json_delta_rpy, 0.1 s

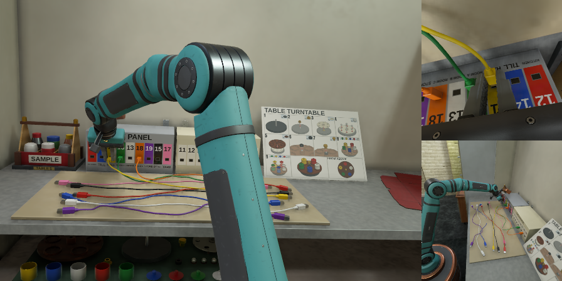R 906 263 66, 57 -9 -82, 16 99 0, 14. Camera -344 260 381, 94 -27 -19, -26 -96 6

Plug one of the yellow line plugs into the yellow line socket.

{"arm": {"position": {"x": 2.5, "y": -0.2, "z": 0.1}, "grip": 0.00}}
